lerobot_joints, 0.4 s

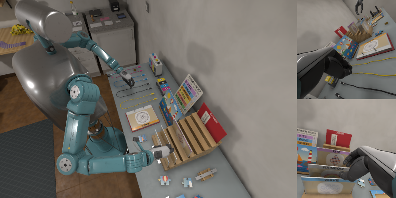R joints -47 20 68 116 81 -50 3, 204 -580 244, 50 23 -83, 69 -68 23, 27, tips 15 26 124, 21 67 125, 4 68 125. L joints 67 29 -107 94 46 -5 18, 402 -34 122, 11 -36 -93, -27 89 -37, 0, tips 14 -39 124, 21 -48 125, 4 -49 125. Torso joints 474. Base. Camera -35 -711 1020, 41 43 -80, 74 -67 1
{"right_j1.pos": -46.7, "right_j2.pos": 19.6, "right_j3.pos": 68.2, "right_j4.pos": 116.0, "right_j5.pos": 80.9, "right_j6.pos": -50.3, "right_j7.pos": 3.4, "right_grip.pos": 28, "right_thumb_x.pos": 15.3, "right_thumb_y.pos": 25.9, "right_thumb_z.pos": 124.2, "right_index_x.pos": 21.1, "right_index_y.pos": 67.0, "right_index_z.pos": 125.2, "right_middle_x.pos": 4.4, "right_middle_y.pos": 67.9, "right_middle_z.pos": 125.1, "left_j1.pos": 66.5, "left_j2.pos": 28.8, "left_j3.pos": -107.5, "left_j4.pos": 93.8, "left_j5.pos": 46.5, "left_j6.pos": -5.0, "left_j7.pos": 17.7, "left_grip.pos": 0, "left_thumb_x.pos": 13.6, "left_thumb_y.pos": -38.8, "left_thumb_z.pos": 123.6, "left_index_x.pos": 21.4, "left_index_y.pos": -47.8, "left_index_z.pos": 124.7, "left_middle_x.pos": 4.1, "left_middle_y.pos": -49.0, "left_middle_z.pos": 125.1, "t1.pos": 474.0, "forward.pos": 0.0, "left.pos": 0.0, "turn_left.pos": 0.0}

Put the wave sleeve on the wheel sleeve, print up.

{"right_j1.pos": -40.1, "right_j2.pos": 17.8, "right_j3.pos": 64.9, "right_j4.pos": 103.9, "right_j5.pos": 94.8, "right_j6.pos": -50.1, "right_j7.pos": -29.3, "right_grip.pos": 28, "right_thumb_x.pos": 15.4, "right_thumb_y.pos": 26.0, "right_thumb_z.pos": 124.2, "right_index_x.pos": 21.2, "right_index_y.pos": 66.8, "right_index_z.pos": 125.2, "right_middle_x.pos": 4.4, "right_middle_y.pos": 67.8, "right_middle_z.pos": 125.1, "left_j1.pos": 66.5, "left_j2.pos": 28.8, "left_j3.pos": -107.5, "left_j4.pos": 93.8, "left_j5.pos": 46.5, "left_j6.pos": -5.0, "left_j7.pos": 17.7, "left_grip.pos": 0, "left_thumb_x.pos": 14.4, "left_thumb_y.pos": -40.9, "left_thumb_z.pos": 122.2, "left_index_x.pos": 21.4, "left_index_y.pos": -50.7, "left_index_z.pos": 124.7, "left_middle_x.pos": 4.1, "left_middle_y.pos": -49.0, "left_middle_z.pos": 125.5, "t1.pos": 474.0, "forward.pos": 0.0, "left.pos": 0.0, "turn_left.pos": 0.0}
